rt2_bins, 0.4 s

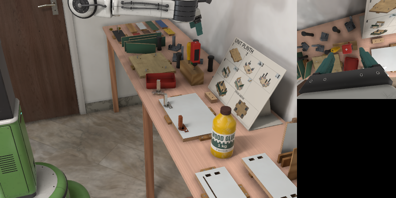R 886 210 287, 29 12 -95, 0 -99 -12, 78. Camera 204 -1327 864, 23 83 -51, 96 -28 -3

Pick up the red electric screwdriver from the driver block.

0 133 137 92 107 179 121 54
